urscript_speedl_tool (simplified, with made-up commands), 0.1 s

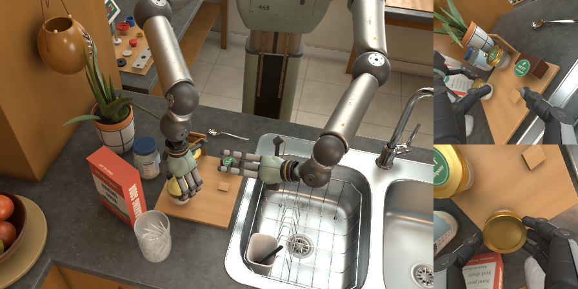R -100 984 736, -1 100 -2, 69 0 -73, 66, tips 0 -43 145, 23 34 146, 0 40 147, -23 33 146. L 69 970 783, -80 44 41, 58 75 31, 47, tips 0 33 145, 23 -100 132, 0 -32 146, -23 -102 129. Base. Camera 1062, 0 74 67, 100 0 0

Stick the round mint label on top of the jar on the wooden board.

right: speedl(in_tool([-0.002, -0.003, 0.001, 0.00, 0.00, 0.00]), a=5)
right: rq_move(152)
right: set_thumb([0.000, 0.000, 0.000])
right: set_index([0.000, 0.000, 0.000])
right: set_middle([0.000, 0.000, 0.000])
right: set_ring([0.000, 0.000, 0.000])
left: speedl(in_tool([0.021, 0.014, 0.007, -0.24, 0.28, 1.24]), a=5)
left: rq_move(160)
left: set_thumb([0.000, 0.000, 0.000])
left: set_index([0.000, 0.000, 0.000])
left: set_middle([0.000, 0.000, 0.000])
left: set_ring([0.000, 0.000, 0.000])
set_base([0.000, 0.000, 0.00])
